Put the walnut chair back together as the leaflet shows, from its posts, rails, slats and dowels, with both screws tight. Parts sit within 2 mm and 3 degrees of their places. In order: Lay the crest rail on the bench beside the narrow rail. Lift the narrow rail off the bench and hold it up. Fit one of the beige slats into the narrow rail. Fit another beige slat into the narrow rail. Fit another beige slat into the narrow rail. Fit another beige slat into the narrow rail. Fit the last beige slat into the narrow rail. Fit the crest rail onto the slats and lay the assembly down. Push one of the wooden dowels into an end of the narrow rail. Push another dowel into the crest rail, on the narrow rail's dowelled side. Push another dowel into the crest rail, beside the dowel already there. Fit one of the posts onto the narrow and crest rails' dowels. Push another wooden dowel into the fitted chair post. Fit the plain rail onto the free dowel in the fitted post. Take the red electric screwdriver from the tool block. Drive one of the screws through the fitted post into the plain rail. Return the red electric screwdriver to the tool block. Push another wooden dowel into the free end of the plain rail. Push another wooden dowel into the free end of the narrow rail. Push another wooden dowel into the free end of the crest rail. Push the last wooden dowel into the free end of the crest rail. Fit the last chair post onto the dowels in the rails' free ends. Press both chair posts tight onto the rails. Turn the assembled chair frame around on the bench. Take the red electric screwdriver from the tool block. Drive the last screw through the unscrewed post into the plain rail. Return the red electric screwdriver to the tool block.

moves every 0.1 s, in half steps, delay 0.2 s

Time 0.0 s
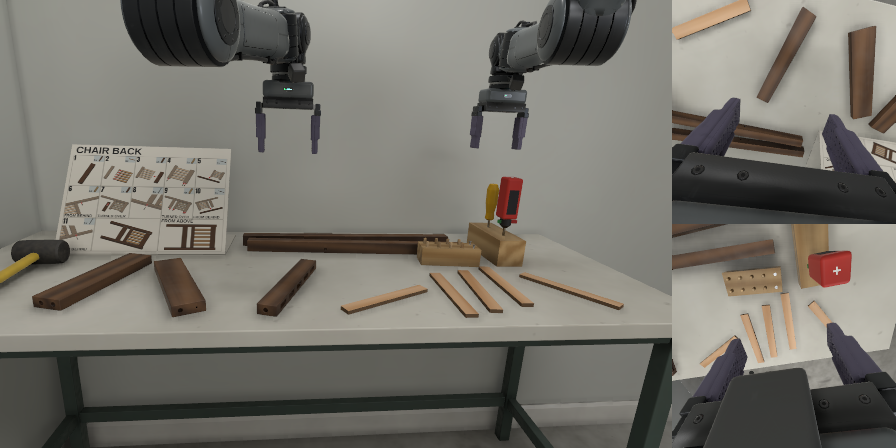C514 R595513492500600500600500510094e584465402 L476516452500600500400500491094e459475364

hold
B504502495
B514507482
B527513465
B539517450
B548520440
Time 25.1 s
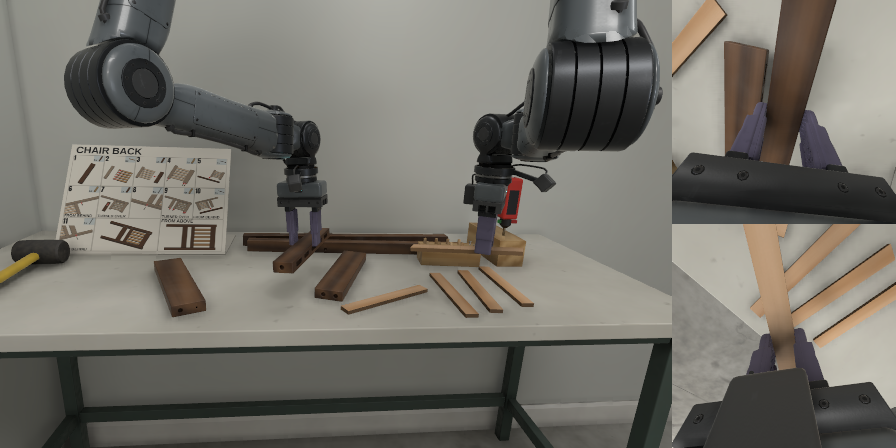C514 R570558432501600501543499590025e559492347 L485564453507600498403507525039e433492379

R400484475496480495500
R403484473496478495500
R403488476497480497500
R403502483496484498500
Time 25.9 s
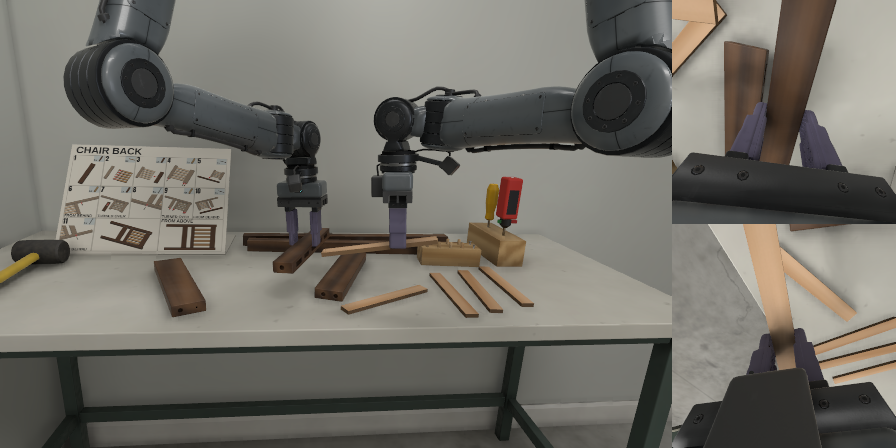C514 R527554422507600497516502599025e574495354 L485564453507600498403507525039e433492379

R494508502
hold
hold
hold
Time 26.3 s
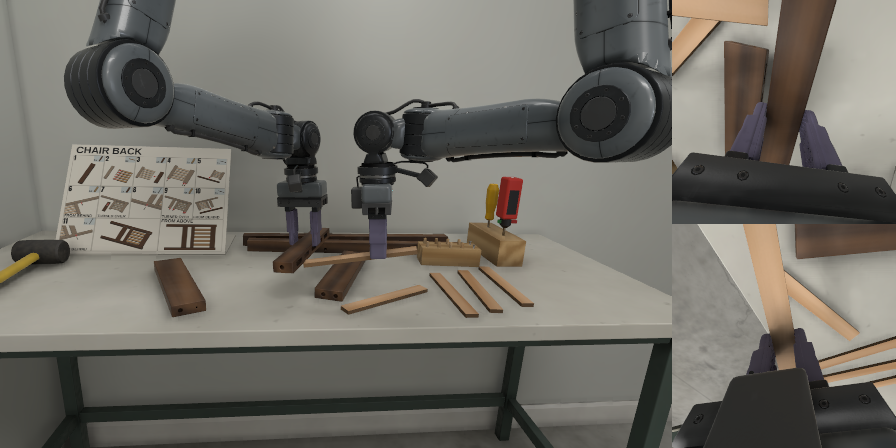C514 R521559423507600497516502599025e575496361 L485564453507600498403507525039e433492379

hold
R494500502500498500500
R490500503
R487500503
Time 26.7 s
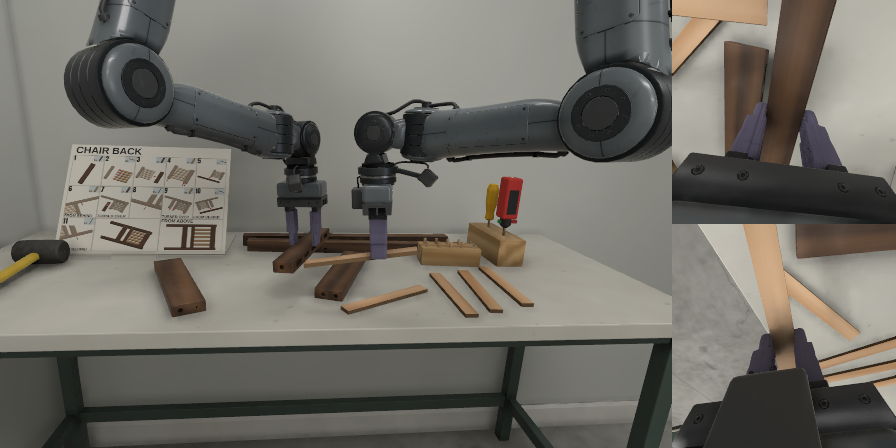C514 R521559423507600497515502599025e575496361 L485564453507600498403507525039e433492379

R491500502
R494498502
R496496501
R496494501
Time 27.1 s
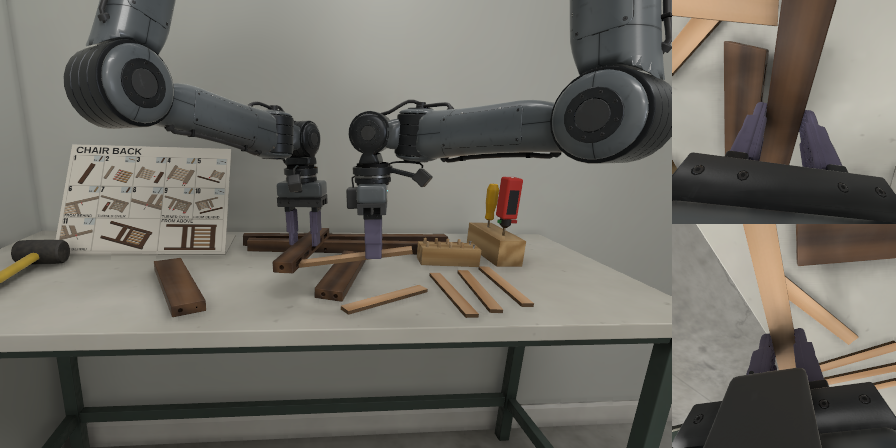C514 R519559424507600497515502599025e574497362 L485564453507600498403507525039e433492379

R497494503
R498498504500502503500
R498500504502502506500
R498504501502504509500
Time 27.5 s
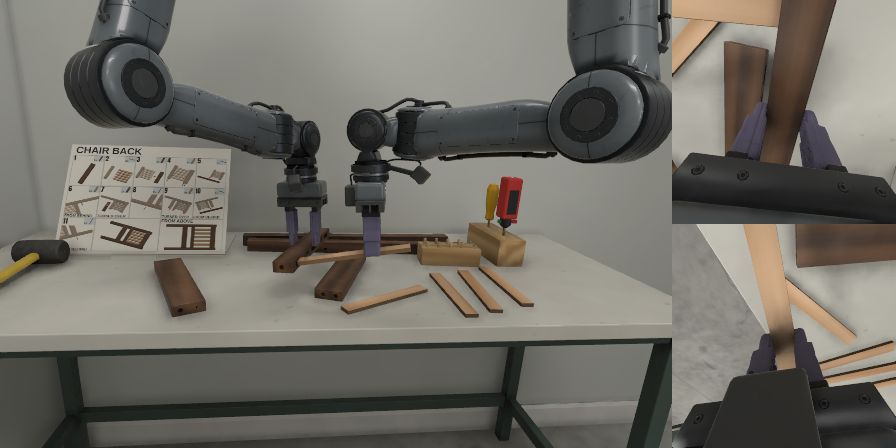C514 R518558424507600497515502599025e573497362 L485564453507600498403507525039e433492379

R498508501503504510500 L502500499
R495510497503508510500
R495512494503510510500
R492514491505510512500
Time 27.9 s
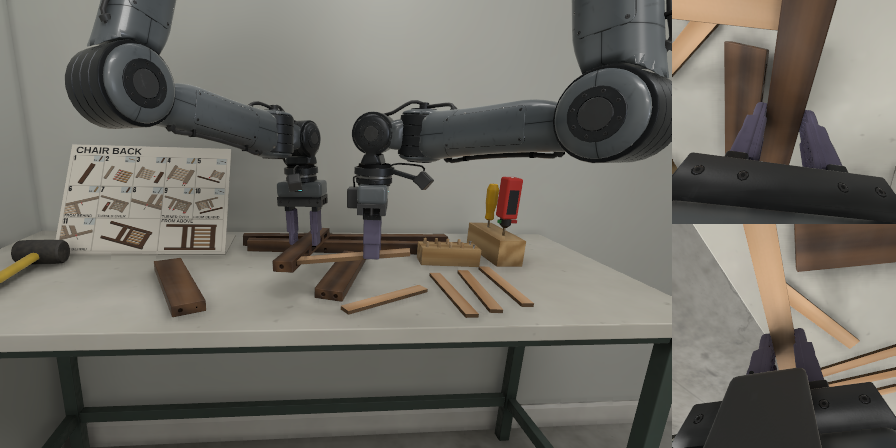C514 R518560424502600498517502599025e575496361 L485564453507600498403507525039e434492379

R492518491506510513500
R493518492505508512500
R495514494502506509500
R496508495
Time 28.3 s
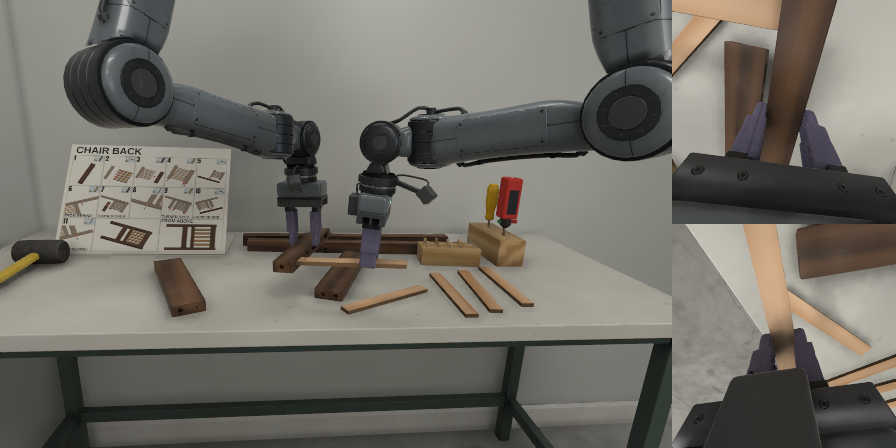C514 R516563422493600502523500597025e582495361 L486564453507600498403507525039e433492379

R497502497500502503500
hold
hold
R500506500503500503500
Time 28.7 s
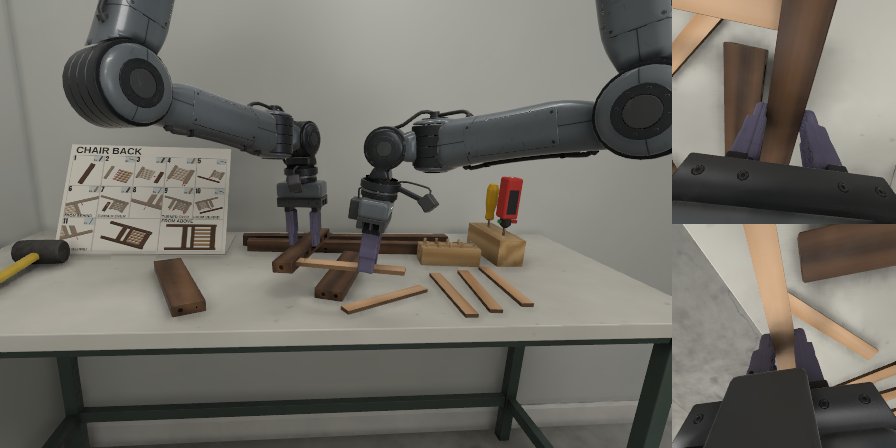C514 R516565421490599502525500597025e585495362 L485564453507600498403507525039e433492379

R500510500502500506500
R503510500502498509500
R500510500501500507512
R500506500501500504500
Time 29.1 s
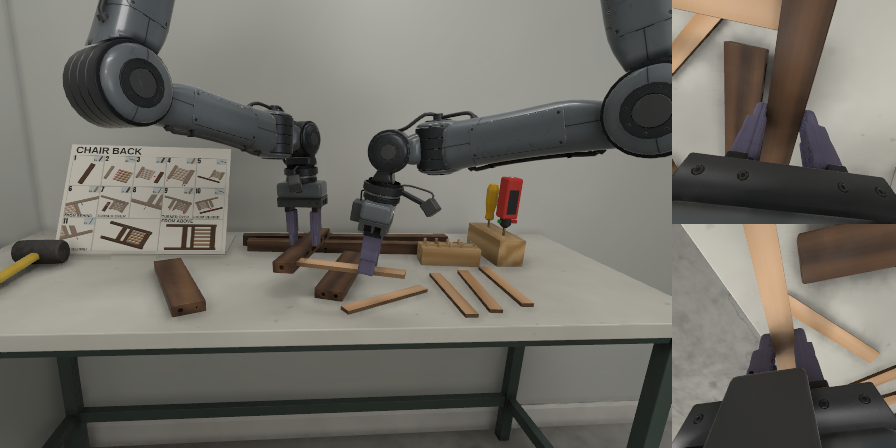C514 R516566421487599504525500597025e587494362 L486564453507600499403507525039e433492379

hold
hold
hold
hold
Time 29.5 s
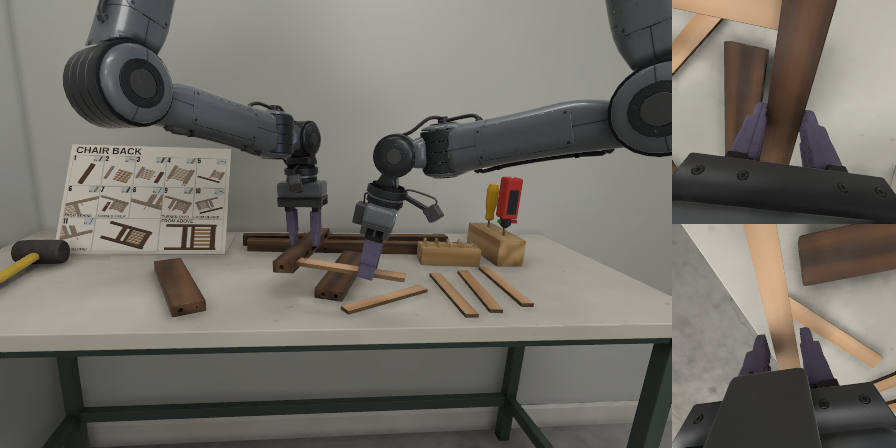C514 R516567421483599504525500597037e589493362 L486564453507600498403507525039e433492379

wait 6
R500496500
R500476500
R504458502500504500513
R533468514499520498500
R567488526499540498500
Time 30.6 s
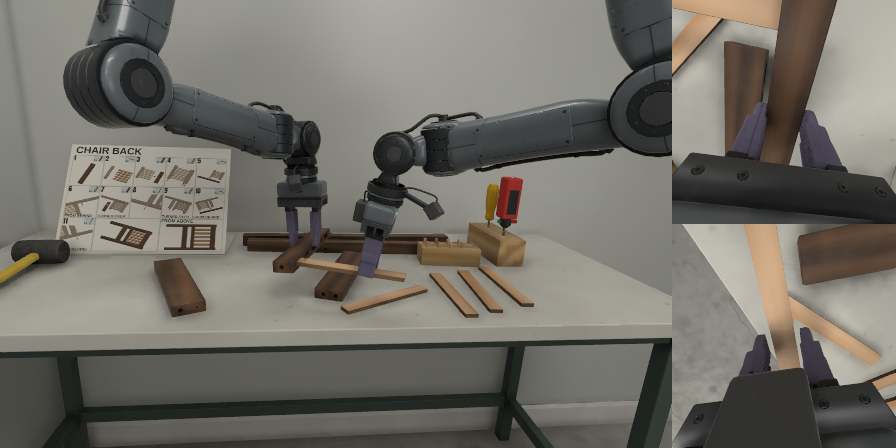C514 R516565421484599504525500597037e588493360 L485564453507600498403507525039e433492379

R587506534499550498500
R592518534499554498500
R591522535500554500500
R591520535500554500500
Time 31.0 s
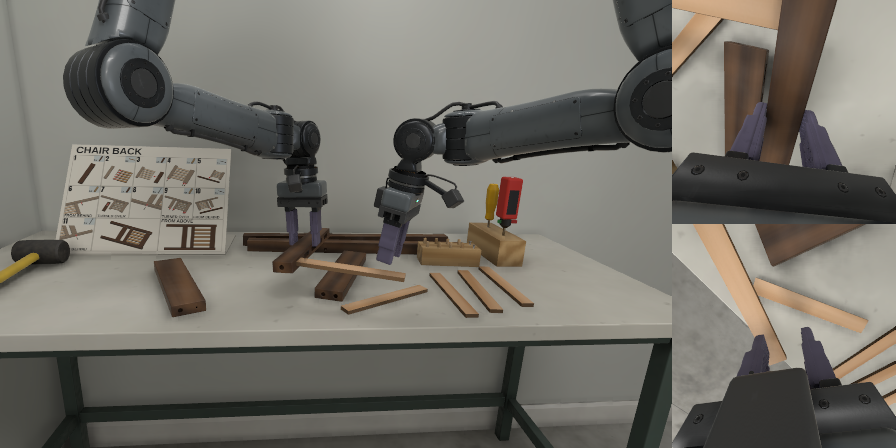C514 R528561426486599507549501587047e585492351 L486564453507600498403507525039e433492379

R592520534499554498500
R591522532500554497500
R592522534500554497500
R595520534499554498500
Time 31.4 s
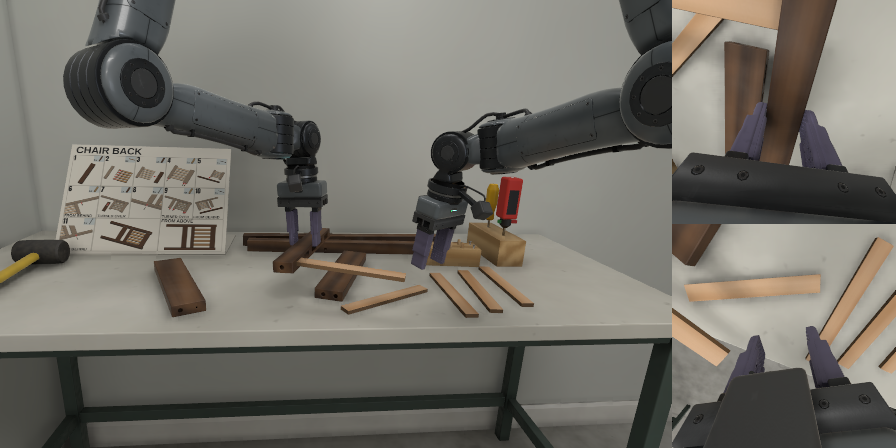C514 R549566433490599511580501560050e582491347 L486564453507600498403507525039e433492379

R590520534499552498500
R583520532500550497500
R570514527500540497500
R551510517499528498500
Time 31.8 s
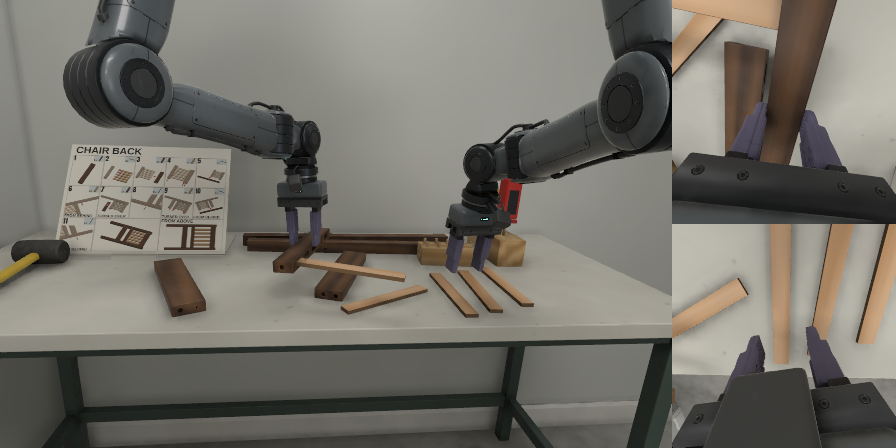C514 R569571440496599513597501523050e577492348 L485564453507600498403507525039e433492379

R526506509500516500500
hold
hold
hold
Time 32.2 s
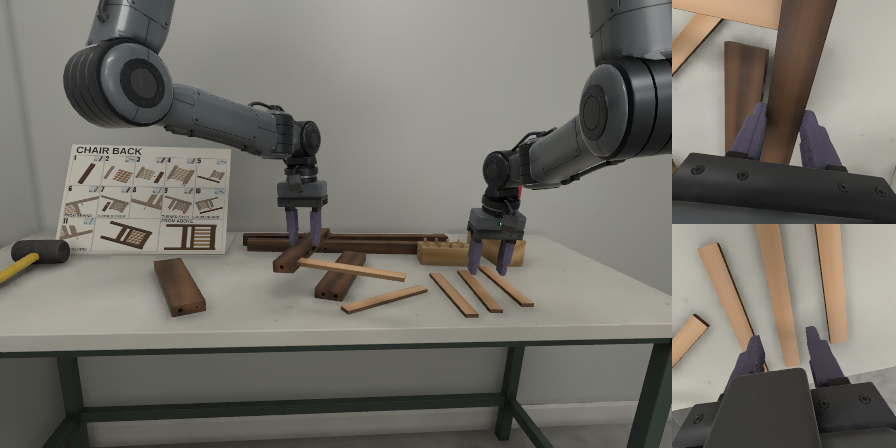C514 R580574444500599514600500500050e575494352 L485564453507600498403507525039e433492379

R498518501
R500540500
R502546499
R500542500
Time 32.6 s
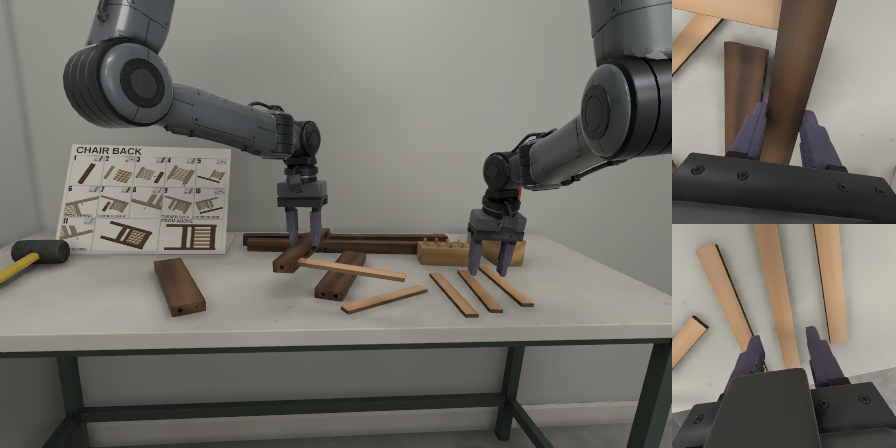C514 R580575444500599514600500500050e576494352 L485564453507600498403507525039e433492379

R500538500
R500530500
R500516500
hold
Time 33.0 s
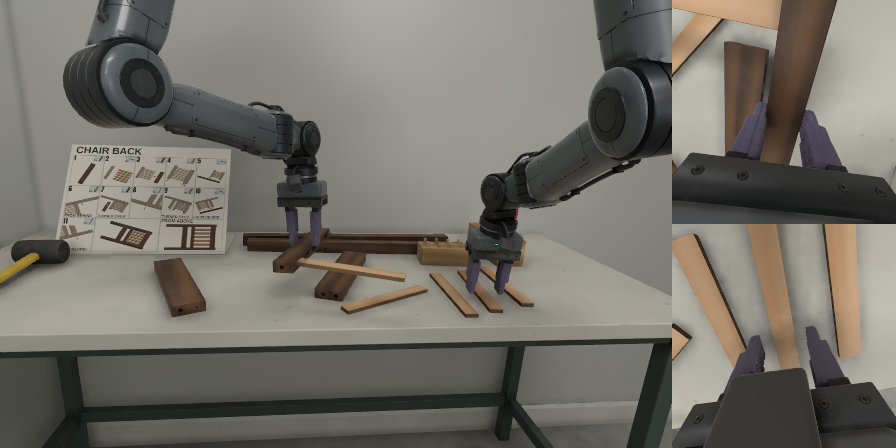C514 R580585444500599514600500500050e580494355 L485564453507600498403507525039e433492379

hold
R500500500500500500460
R500500500500500500460
R500500500500500500460
hold
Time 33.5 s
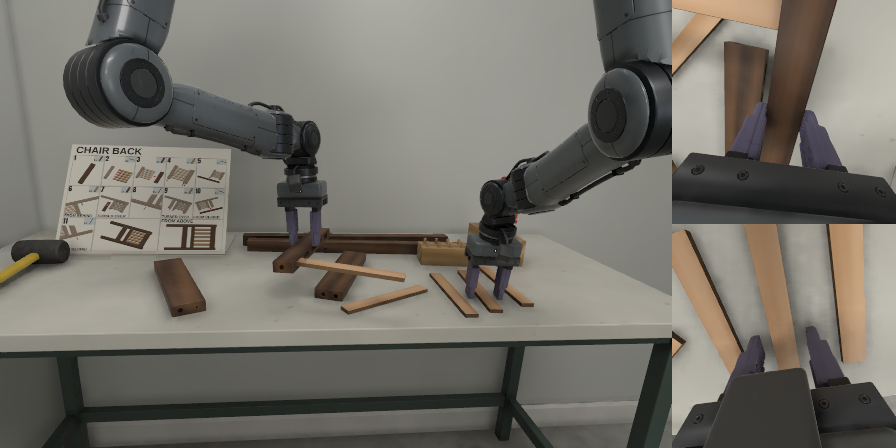C514 R580587444500599514600500500050e580494356 L485564453507600498403507525039e433492379

R500500500500500500460
hold
hold
hold
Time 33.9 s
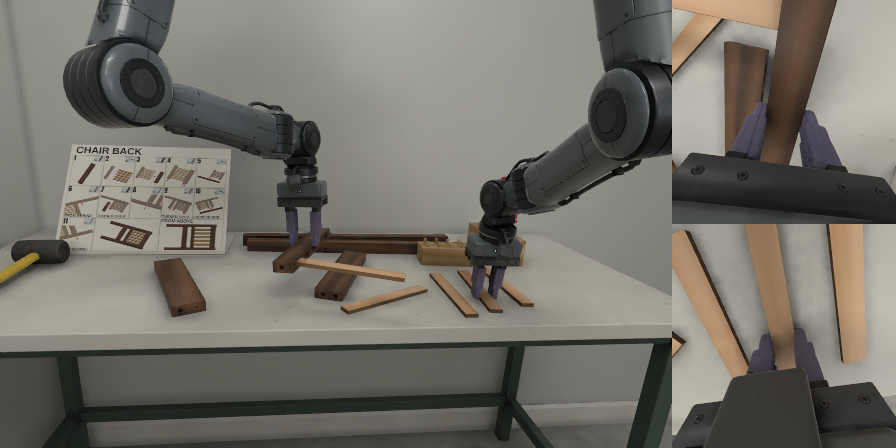C514 R580587444500599514600500500025e580494356 L485564453507600498403507525039e433492379

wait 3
R500476500
R497450500
R493428498499494498500
R480418496497484497500
R457430490495464497500
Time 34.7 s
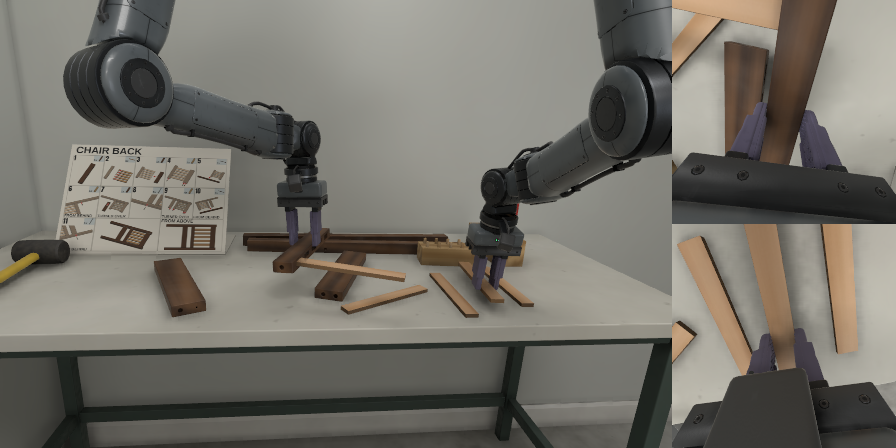C514 R580579444500599514600500501025e579494354 L485564453507600498403507525039e433492379

R436448484493448495500
R425462483492438494500
R423468481490436495500
R422470483490436495500
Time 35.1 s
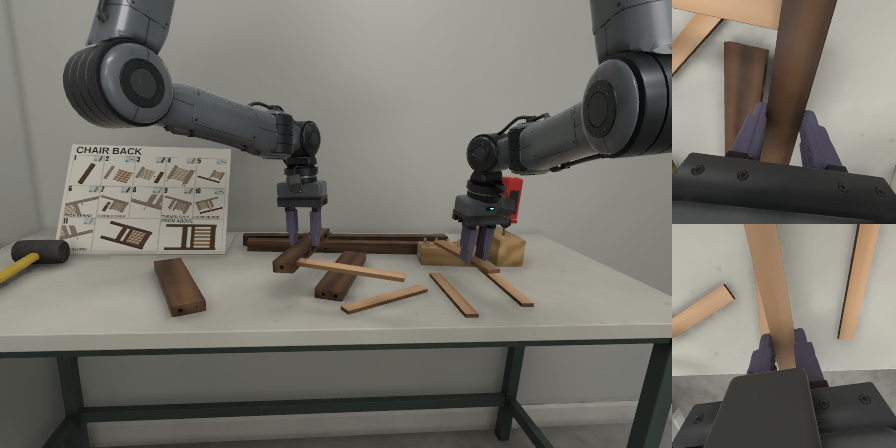C514 R569565441500599510595497531025e575493351 L485564453507600498403507525039e433492379

R419470483490436495500
R422472480489436494500
R421472481490436495500
R422472483490436495500
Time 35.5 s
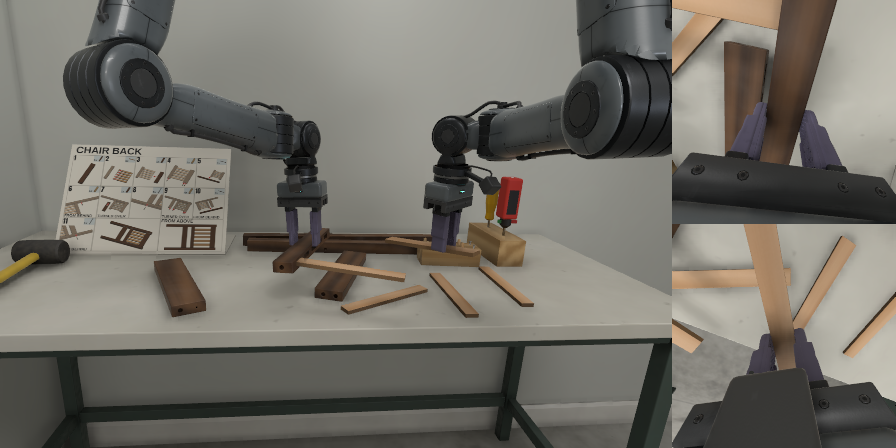C514 R552558437501600503569497572025e571494353 L486564453507600498403507525039e433492379

R425474483492438494500
R423492490493448495500
R424514497495462497500
R440528504496478498500
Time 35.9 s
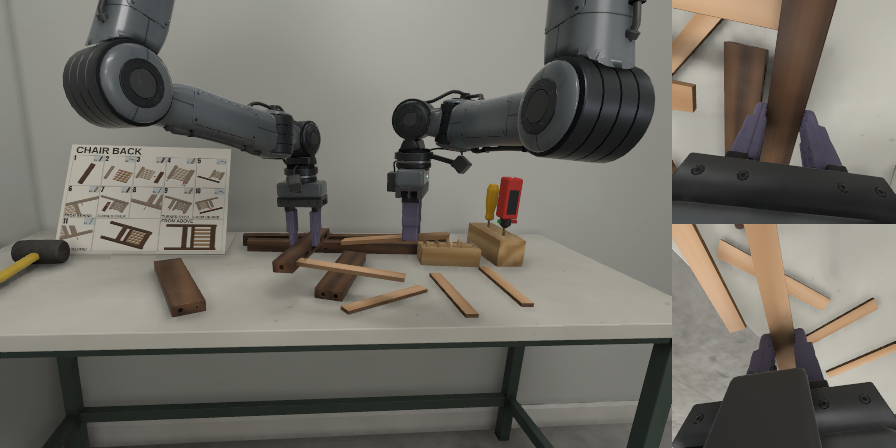C514 R535553434506600499528500596025e562496356 L485564453507600498403507525039e433492379

R463530506
R484520503
hold
R499500498
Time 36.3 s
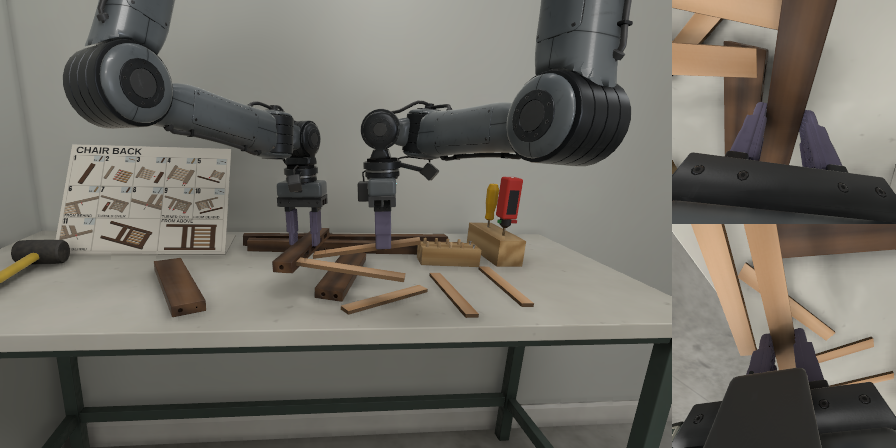C514 R524558434508600497514502599025e563498365 L485564453507600498403507525039e433492379

hold
hold
hold
R493502501
R487504503
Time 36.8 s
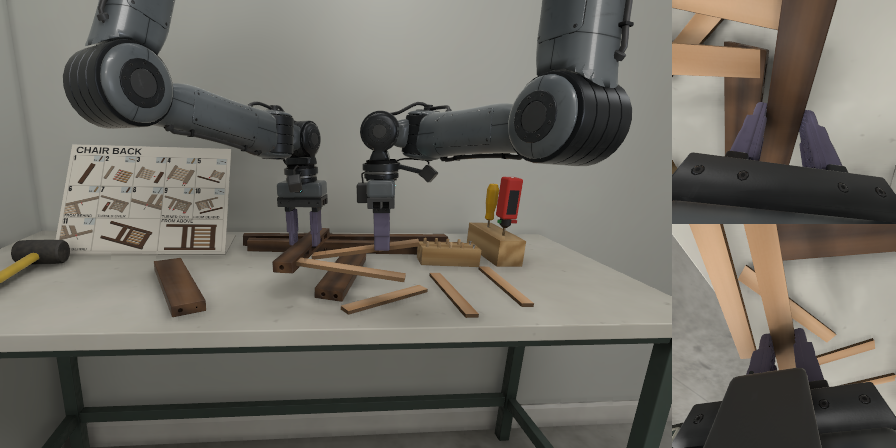C514 R524559434507600497514502599025e564498366 L485564453507600498403507525039e433492379

R487502503
R490500503
R494498502
R497496503
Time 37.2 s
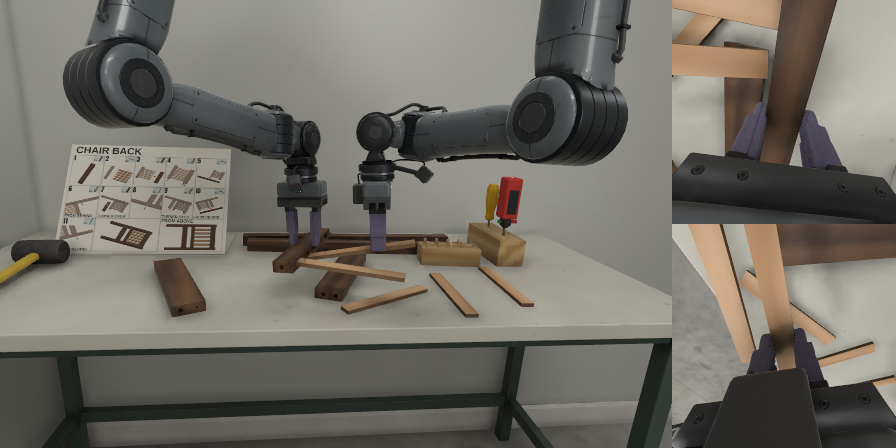C514 R522559435507600497514502599025e564498368 L485564453507600498403507525039e433492379

R497496503
R497496503
R497496503501502504500
R497498503502504506500
